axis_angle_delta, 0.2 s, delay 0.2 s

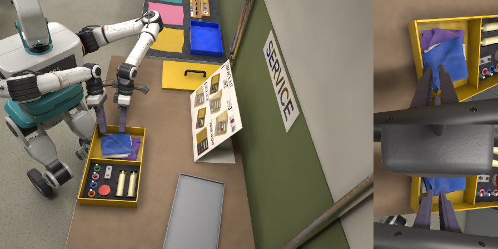R 375 41 75, 42 -20 -89, 55 -73 42, 14. L 429 101 77, 24 -36 -90, 63 -65 42, 14. Base. Camera 1079 -418 1131, -34 54 -77, 75 65 13

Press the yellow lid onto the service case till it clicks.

right position: 0.0 0.4 3.5; rotation: 0.73 0.66 0.17 11.2
left position: 0.3 0.8 3.4; rotation: 0.74 0.67 -0.08 11.2
base: 0.0 0.0 0.0
